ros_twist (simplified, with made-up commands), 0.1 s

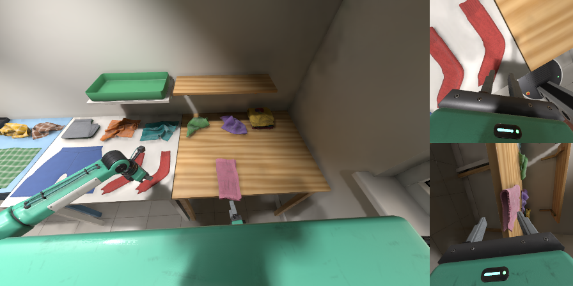R 318 -99 9, 95 9 -31, 31 2 95, 71. L 462 318 124, 18 -17 -97, -65 -76 1, 31. Base. Head -3 52. Camera 128 -3 792, 62 -3 -78, -5 -100 0

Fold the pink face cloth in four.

right_twist: {linear: {x: 0.080, y: 0.014, z: 0.000}, angular: {x: 0.01, y: -0.01, z: -0.13}}
right_gripper: {position: 0.071}
left_twist: {linear: {x: 0.000, y: 0.000, z: 0.000}, angular: {x: 0.00, y: 0.00, z: 0.00}}
left_gripper: {position: 0.031}
cmd_vel: {linear: {x: 0.000, y: 0.000}, angular: {z: 0.00}}
head: {pan: 0.00, tilt: 0.00}
